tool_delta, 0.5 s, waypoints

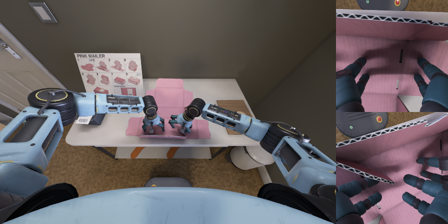R 57 615 312, -33 94 1, -89 -32 34, 36, tips 19 -26 111, 19 26 111, -19 26 111, -19 -26 110. L -85 621 319, 0 100 1, -100 0 -2, 98, tips 18 57 131, 19 -57 131, -19 -56 131, -19 55 131. Base. Head 0 55. Camera 637, 0 82 57, 100 0 0

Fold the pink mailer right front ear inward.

R523513512490502482499t500500499i500500500m500500500r500499500 L502500508500500502484t500494502i500504501m500500501r500500501 B500500500 E499500
